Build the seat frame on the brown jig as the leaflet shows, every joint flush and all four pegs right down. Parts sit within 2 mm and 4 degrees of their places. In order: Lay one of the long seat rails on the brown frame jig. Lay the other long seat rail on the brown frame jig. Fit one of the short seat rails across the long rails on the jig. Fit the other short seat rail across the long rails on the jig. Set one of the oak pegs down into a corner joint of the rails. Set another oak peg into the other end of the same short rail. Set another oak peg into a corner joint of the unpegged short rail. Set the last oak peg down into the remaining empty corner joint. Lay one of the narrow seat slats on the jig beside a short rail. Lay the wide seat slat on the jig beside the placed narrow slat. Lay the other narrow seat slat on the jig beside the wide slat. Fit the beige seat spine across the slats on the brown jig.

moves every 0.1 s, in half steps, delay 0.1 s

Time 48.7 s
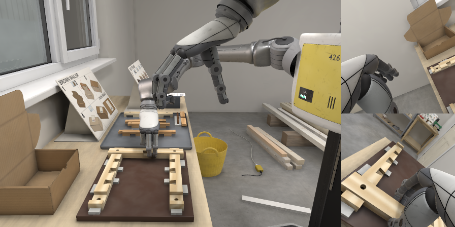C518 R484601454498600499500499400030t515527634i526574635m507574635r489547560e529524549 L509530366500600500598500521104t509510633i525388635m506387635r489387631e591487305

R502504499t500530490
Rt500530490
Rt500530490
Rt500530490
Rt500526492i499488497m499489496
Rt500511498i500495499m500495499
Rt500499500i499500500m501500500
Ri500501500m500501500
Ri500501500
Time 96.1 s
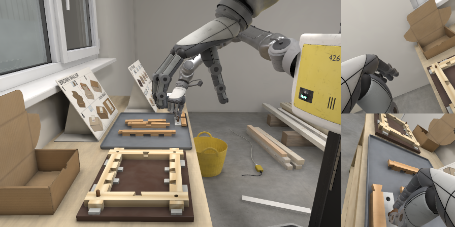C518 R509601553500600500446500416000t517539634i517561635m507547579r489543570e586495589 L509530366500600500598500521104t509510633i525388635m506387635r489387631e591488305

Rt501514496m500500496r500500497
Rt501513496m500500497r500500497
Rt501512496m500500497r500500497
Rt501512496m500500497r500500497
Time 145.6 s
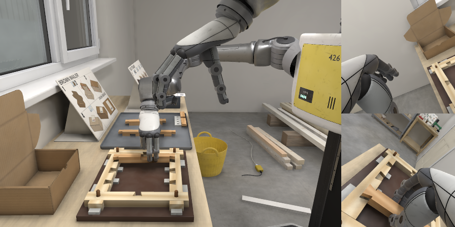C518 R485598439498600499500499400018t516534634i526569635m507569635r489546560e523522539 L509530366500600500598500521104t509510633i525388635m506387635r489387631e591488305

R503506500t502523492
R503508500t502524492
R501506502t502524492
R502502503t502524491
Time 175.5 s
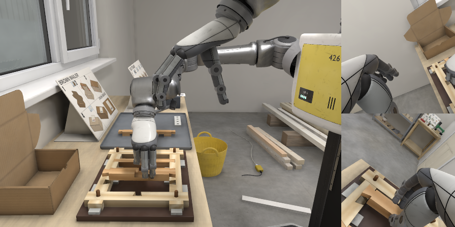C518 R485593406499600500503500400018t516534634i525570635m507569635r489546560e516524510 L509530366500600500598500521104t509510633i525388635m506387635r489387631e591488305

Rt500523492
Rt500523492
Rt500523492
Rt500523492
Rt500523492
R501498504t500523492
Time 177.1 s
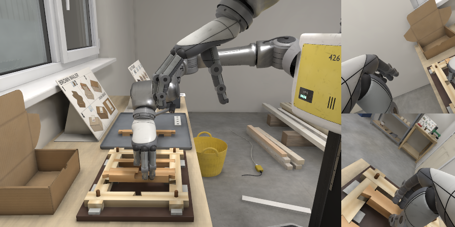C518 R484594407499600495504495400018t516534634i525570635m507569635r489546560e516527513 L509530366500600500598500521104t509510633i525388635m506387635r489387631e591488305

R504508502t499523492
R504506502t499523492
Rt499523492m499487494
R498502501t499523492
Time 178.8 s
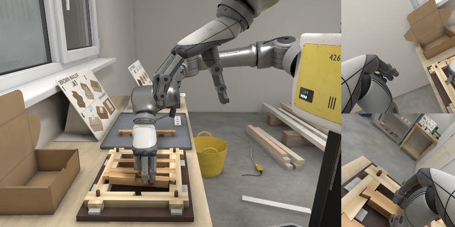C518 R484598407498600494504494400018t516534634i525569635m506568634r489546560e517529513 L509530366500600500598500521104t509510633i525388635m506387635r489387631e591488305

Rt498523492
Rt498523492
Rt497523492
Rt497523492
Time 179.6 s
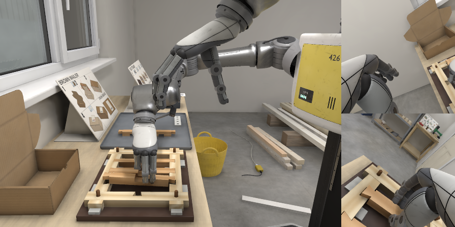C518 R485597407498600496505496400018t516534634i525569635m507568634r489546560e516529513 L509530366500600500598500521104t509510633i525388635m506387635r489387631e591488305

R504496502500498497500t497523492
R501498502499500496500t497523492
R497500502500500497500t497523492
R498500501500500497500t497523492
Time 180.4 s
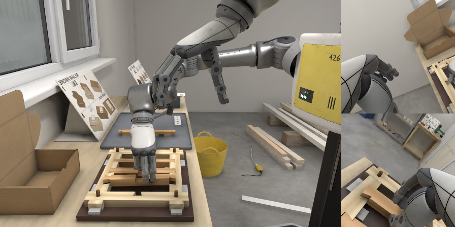C518 R485597407504600497505497400018t516534634i525569635m507568634r489546560e516529511 L509530366500600500598500521104t509510633i525388635m506387635r489387631e591488305

R502502503t497523492
Rt497523492i499491497
Rt497523492
R501498502t496523492
R500500497t496523492
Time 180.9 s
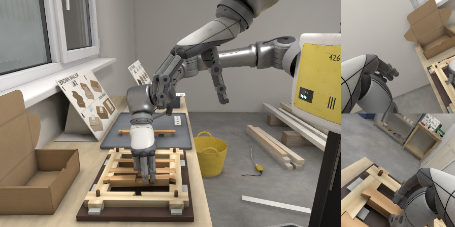C518 R485598408504600497505497400018t516534634i525569635m507568634r489546560e516530511 L509530366500600500598500521104t509510633i525388635m506387635r489387631e591488305

Rt496523492
Rt496523492
R502498503t496523492
R502498506t496523492
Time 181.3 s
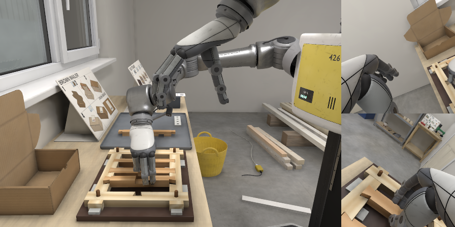C518 R485598407504600497505497400018t516534634i525569635m507568634r489546560e516530511 L509530366500600500598500521104t509510633i525388635m506387635r489387631e591488305

R502500506t496523492
R501500504t496523492
R501500502t496523492
R500498497t496523492
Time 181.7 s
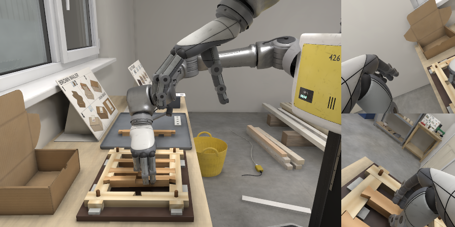C518 R485598408504600497505497400018t516534634i525569635m507568634r489546560e516530511 L509530366500600500598500521104t509510633i525388635m506387635r489387631e591488305

R500498497t496523492
R502498499t496523492
R502500503t496523492m499489495
Rt496523492
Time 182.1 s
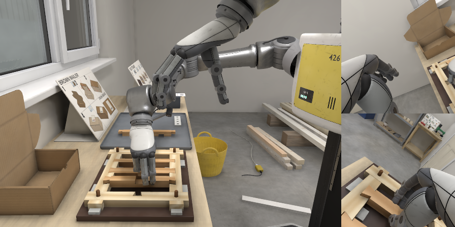C518 R485598407504600497505497400018t516534634i525569635m507568634r489546560e516530511 L509530366500600500598500521104t509510633i525388635m506387635r489387631e591488305

R501504504t496523492
R501506504t496523492m500488495
R502508503t496523492
R501510502t496522492
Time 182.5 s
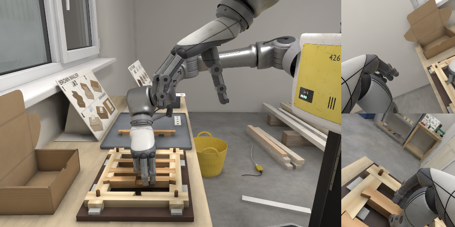C518 R485599407504600497505497400018t516534634i525569635m507568634r489546560e516531511 L509530366500600500598500521104t509510633i525388635m506387635r489387631e591488305

Rt495522492
R501498502t495523492
Rt495523492
Rt495523492
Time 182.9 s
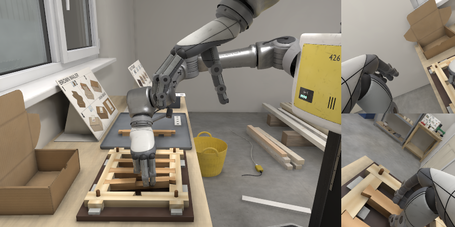C518 R485600407504600497505497400018t516534634i525569635m507568634r489546560e516531511 L509530366500600500598500521104t509510633i525388635m506387635r489387631e591488305

Rt495523492
Rt495523492
Rt495522492
Rt495522492
R502496503t495523492
R501492504498502501500t495523492
R500490503t495522492
R501492502500500503500t495522492
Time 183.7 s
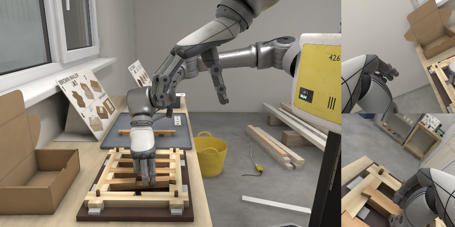C518 R484599407504600497504497400018t516534634i525569635m508569634r489546560e517531511 L509530366500600500598500521104t509510633i525388635m506387635r489387631e591488305

R502496503500500503500t495522492
R504498505t495522492
R502500506t495522492
Rt495522492
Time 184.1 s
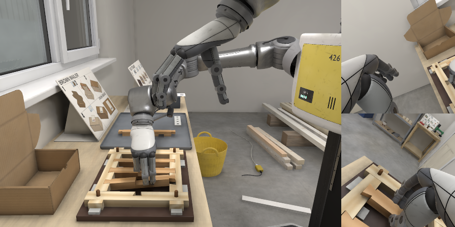C518 R485599407503600497504496400018t516534634i525569635m508569634r489546560e517530512 L509530366500600500598500521104t509510633i525388635m506387635r489387631e591488305

R500498503t495522492
R499498498500500503500t495522492
R501498494t495522492
Rt495522492
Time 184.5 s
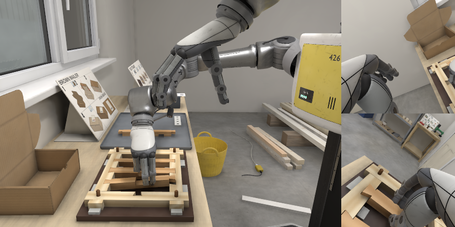C518 R484599407502600497504496400018t516534634i525569635m508569634r489546560e517531512 L509530366500600500598500521104t509510633i525388635m506387635r489387631e591488305

R503498500t495522492
R502498506t495522492
R503498510t495522492
R502498509t495522492
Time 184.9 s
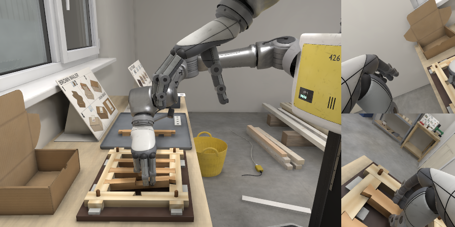C518 R485599407502600496504496400018t516534634i525569635m508569634r489546560e517531512 L509530366500600500598500521104t509510633i525388635m506387635r489387631e591488305

R501498504t495522492
R499498498501500502500t495522493
R499498496t495522492
R502498496t495522492
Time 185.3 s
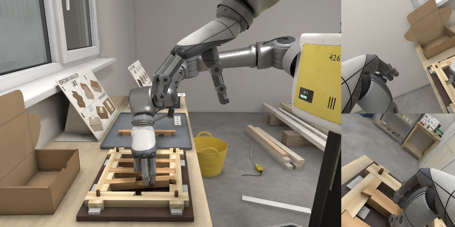C518 R484599407501600497504497400018t516534634i525569635m508569634r489546560e517531512 L509530366500600500598500521104t509510633i525388635m506387635r489387631e591488305

R503498498498500501500t495522492
R502498503500500503500t495522492
R502500506500500503500t495522492
R502500506500500503500t495522492
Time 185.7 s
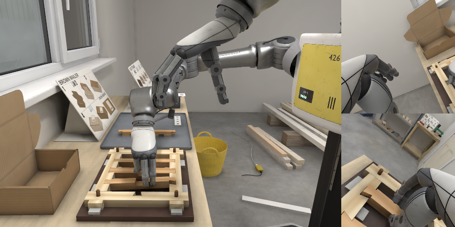C518 R484599407500600497504497400018t516534634i525569635m508568634r489546560e517531512 L509530366500600500598500521104t509510633i525388635m506387635r489387631e591488305

R502502503499500506500t495522492
R501506502t495522492
R501506502t495522492
R501506502t495522492
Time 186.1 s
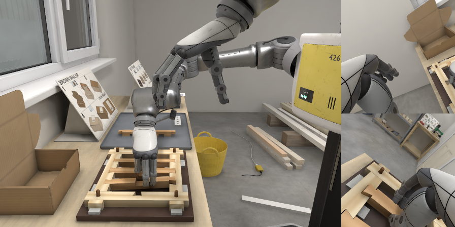C518 R485600407498600496504496400018t516534634i525569634m508568634r489546560e517531513 L509529366500600500598500521104t509510633i525388635m506387635r489387631e591488305

Rt495522492
Rt495522492
Rt495522492
Rt495522492
R502500503t495522492
R501496504498500501500t495522492
R500492503497502502500t495522493
R501490504t495522493
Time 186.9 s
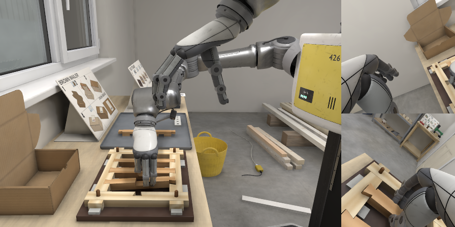C518 R485600407497600496504496400018t516534634i525569634m508568634r489546560e517531513 L509530366500600500598500521104t509510633i525388635m506387635r489387631e591488305

Rt495522492
Rt495522492
Rt494522492
R502498503500500503500t494522492
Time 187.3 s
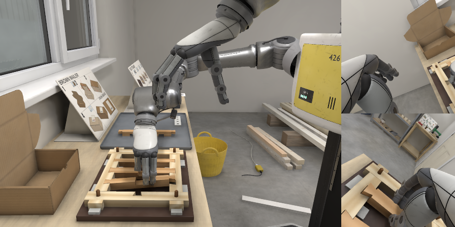C518 R484599407497600495503495400018t516534634i525569634m508569635r489546560e517531514 L509530366500600500598500521104t509510633i525388635m506387635r489387631e591488305

Rt494522492
R501498502t494522492
R500498500t494522492
Rt494522492
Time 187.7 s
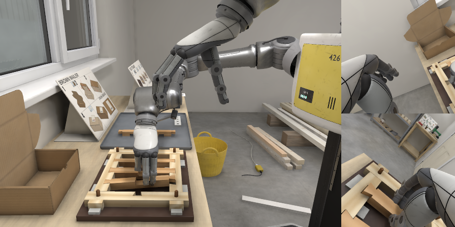C518 R485599407496600495504495400018t516534634i525569634m508569635r489546560e517531514 L509530366500600500598500521104t509510633i525388635m506387635r489387631e591488305

R503498500t494522492
R501500502t494522492
R502500503t494522492i500491497
R501498504500500503500t494522492
R501498504t494522492
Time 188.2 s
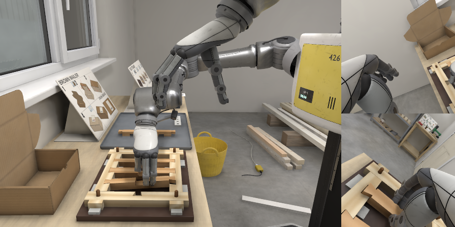C518 R485599407496600495504495400018t516534634i526569634m508569635r489546560e517531514 L509530366500600500598500521104t509510633i525388635m506387635r489387631e591488305

R501498502t494522492
Rt494521492
R502498499t494522492
Rt495522492
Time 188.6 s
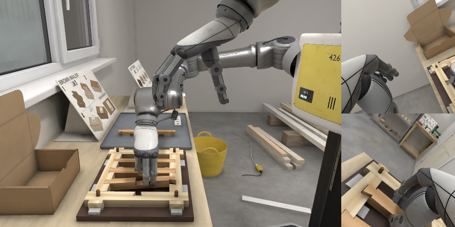C518 R484599407495600495503495400018t516534634i526569634m508568634r489546560e517531514 L509530366500600500598500521104t509510633i525388635m506387635r489387631e591488305

Rt495522492
R502498503500500503500t495522492
R502500503t495522492
R502502503499498506500t495522492
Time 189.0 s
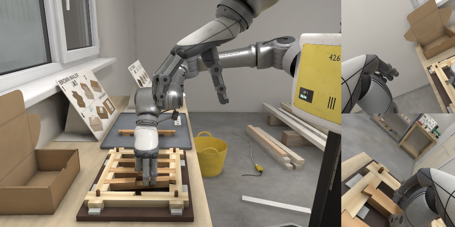C518 R485599407494600495503495400018t516534634i526569634m508569635r489546560e517531514 L509530366500600500598500521104t509510633i525388635m506387635r489387631e591488305

R504504502t495522493
R504508502500500503500t495522493
Rt495522493
Rt495522492
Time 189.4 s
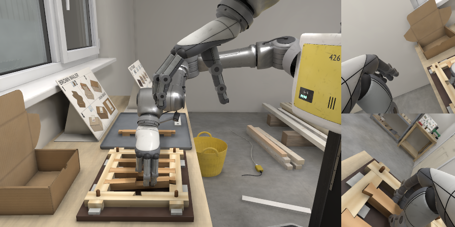C518 R485600407491599495504495400018t516534634i526569634m508568634r489546560e517531515 L509530366500600500598500521104t509510633i525388635m506387635r489387631e591488305

Rt495522492i498492498
Rt495522493
Rt495522493
R501502502t495522492
R501498502501502502500t495522492
R501494502t495522492i499491497
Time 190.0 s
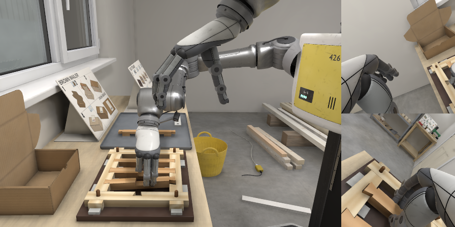C518 R485600407491599495504495400018t516534634i526569634m508568634r489546560e517531515 L509530366500600500598500521104t509510633i525388635m506387635r489387631e591488305

R501490502t495522492
Rt495522493m499487494
R502496503500500503500t495522493
Rt495522493e500496500
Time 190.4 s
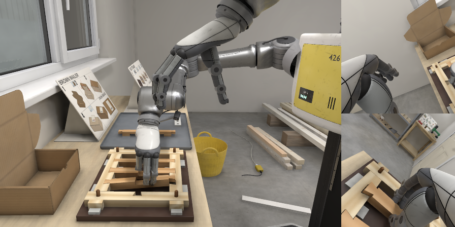C518 R485599407490599495503496400018t516534634i526569634m508568634r489546560e517531515 L509530366500600500598500521104t509510633i525388635m506387635r489387631e591488305

R502498506t495522492
Rt495522492m498487494
Rt495522492
R501500502t495521493
R499500498t495521493
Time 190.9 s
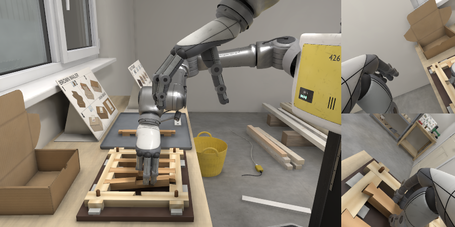C518 R485599407490599495503496400018t516534634i526569634m507569634r489546560e517530515 L509530366500600500598500521104t509510633i525388635m506387635r489387631e591488305

R500498497500502503500t495522493
R502498499t495522492
R504500505t495522492
R502500509t495522492
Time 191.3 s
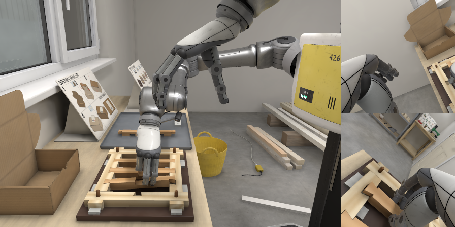C518 R485599407489599496502496400018t516534634i526569634m507568634r489546560e517530515 L509530366500600500598500521104t509510633i525388635m506387635r489387631e591488305

Rt495522492
Rt495522492
R500498503t495522493
R499498498t495522493
R500498497500500503500t495522492
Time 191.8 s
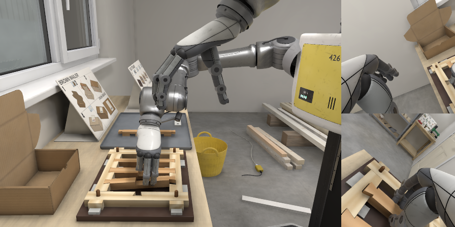C518 R485599407489599495503496400018t516534634i526569634m507569634r489546560e517531516 L509530366500600500598500521104t509510633i525388635m506387635r489387631e591488305

R502498499t495522492
R502500503t495522492
R501500504t495522492
R501500504500500503500t495522492
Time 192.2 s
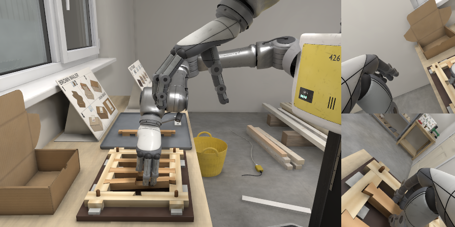C518 R485599407487599495503496400018t516534634i526569634m506568634r489546560e517531515 L509530366500600500598500521104t509510633i525388635m506387635r489387631e591488305

R502502503499500506500t495522492
R502506503t495522492
R502508503500500503500t495522492
R502508503501500502500t495522492
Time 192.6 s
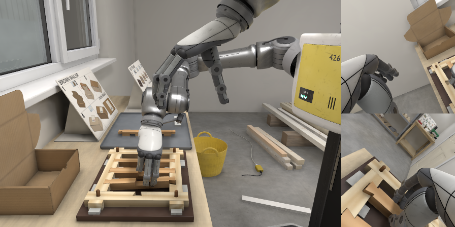C518 R485600407485599495503495400018t516534634i526569634m506568634r489546560e517532516 L509530366500600500598500521104t509510633i525388635m506387635r489387631e591488305

Rt495522492
Rt495521493
Rt495522493
Rt495522493
R500504503t495522492
R498502501t495522492
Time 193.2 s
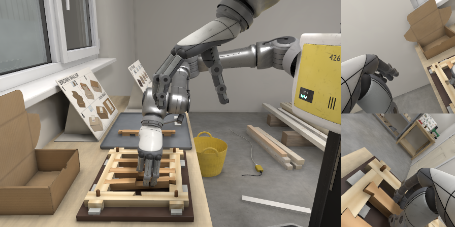C518 R485600407484599495503496400018t516534634i526569634m506568634r489546560e517532516 L509530366500600500598500521104t509510633i525388635m506387635r489387631e591488305

Rt495522492
Rt495522492
Rt495522492
Rt495522492
Rt495522492
R501502502499502498500t495522492
R503500500t495522492m500487494
R503502500t495522493
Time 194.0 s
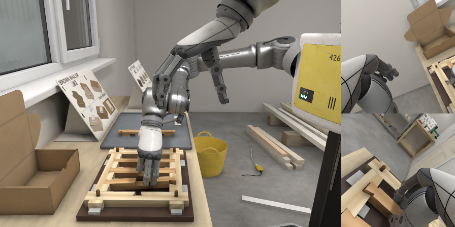C518 R485600407485599495503496400018t516534634i526569634m506568634r489546560e517532516 L509530366500600500598500521104t509510633i525388635m506387635r489387631e591488305

R503504500500500503500t495522493
R504504499t495522493
R504504499500502503500t495523492i498492498m499488495
Rt495523492
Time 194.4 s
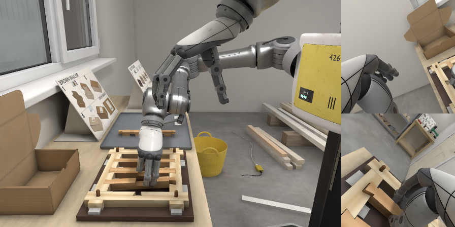C518 R485600407484599495502496400018t516533634i526568634m508568634r489546560e517532516 L509530366500600500598500521104t509510633i525388635m506387635r489387631e591488305

Rt495523492
R503506500t495523492
Rt495523492
R504506502500498500500t495523492
R502506503t495523492
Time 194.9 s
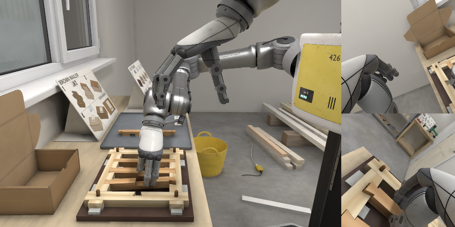C518 R485600407483598495501495400018t516533634i525568634m508568634r489546560e517533516 L509530366500600500598500521104t509510633i525388635m506387635r489387631e591488305

R502506503500498500500t495523492
R504506505501498502500t495523492
R502506503t495522493
R503508500498500501500t495522492
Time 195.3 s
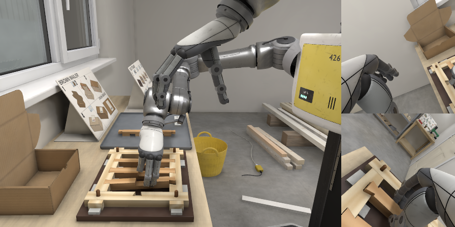C518 R485600407482598496503496400018t516534634i525569634m508568634r489546560e517532516 L509530366500600500598500521104t509510633i525388635m506387635r489387631e591488305

Rt495522492
R504508502500500503500t495523493
R504510502t495522493
R504512502500500503500t495522493
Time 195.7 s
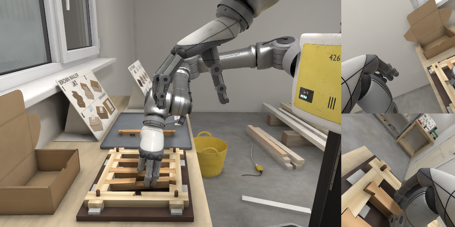C518 R485600407481598495503495400018t516534634i525569634m508568634r489546560e518533517 L509530366500600500598500521104t509510633i525388635m506387635r489387631e591488305

R504516502t495522492
R504518502501500502500t495523492
R501498502500500500500t495523492
Rt495523492
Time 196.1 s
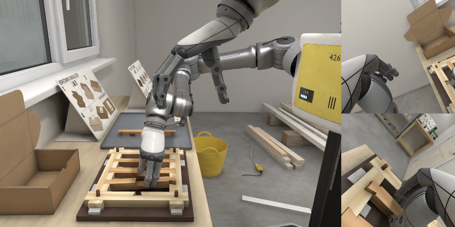C518 R485601407479598495503496400018t516534634i525569634m508568634r489546560e518534517 L509529366500600500598500521104t509510633i525388635m506387635r489387631e591488305

Rt495523492
Rt495523492
Rt495523492
Rt495523492
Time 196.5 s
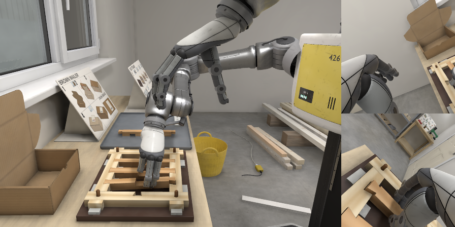C518 R485600407479598495503495400018t516534634i525569634m508568634r489546560e518534517 L509530366500600500598500521104t509510633i525388635m506387635r489387631e591488305

R504498502t495523492
R504498502502500499500t495523492
R506498501t495523492
R506498501500500500500t495523492
R507500502t495523492
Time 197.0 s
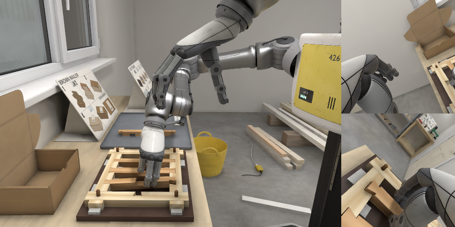C518 R485600407480598495503496400018t516533634i525569634m508568634r489546560e518533517 L509530366500600500598500521104t509510633i525388635m506387635r489387631e591488305

R506500501t495523492
R506500501t495523492
Rt495523492
R505502504t495523492
R506502501t495523492
Rt495523492
Rt495523492i500492498
R504504502t495523492
Rt495523492
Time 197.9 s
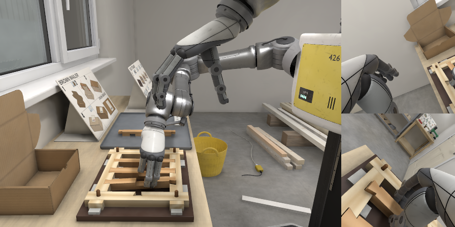C518 R485601407479598495503496400018t516533634i526569634m508568634r489546560e518534517 L509530366500600500598500521104t509510633i525388635m506387635r489387631e591488305

Rt495523492
Rt495523492
Rt495523492
Rt495523492
Rt495523492
R506502501t495523492
Rt495523492
R506504498500502500500t495523492
Rt495523492
Rt495523492
